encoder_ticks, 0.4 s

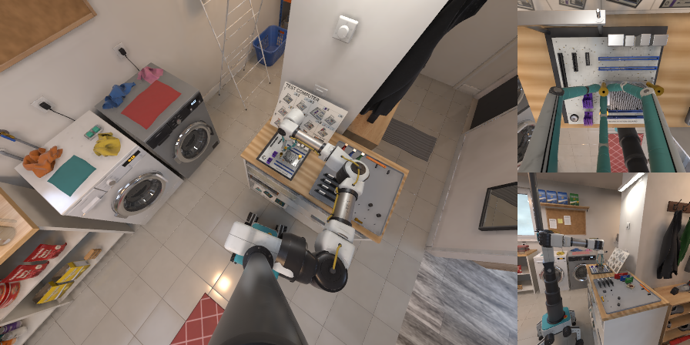R joints 83 11 -92 83 83 -86 -154, 611 60 80, 0 0 -100, -69 -72 0, 15, tips 0 -14 199, 12 7 199, -12 6 200. Torso joints 424. Base. Camera 38 17 1064, 33 13 -93, 37 -93 0
2991,2176,1005,2989,2989,1071,291,15,0,-14,199,12,7,199,-12,6,200,424,0,0,2048

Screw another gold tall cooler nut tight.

2982,2175,1019,2987,2980,1061,509,0,0,0,194,-7,-5,191,9,-5,191,424,0,0,2048
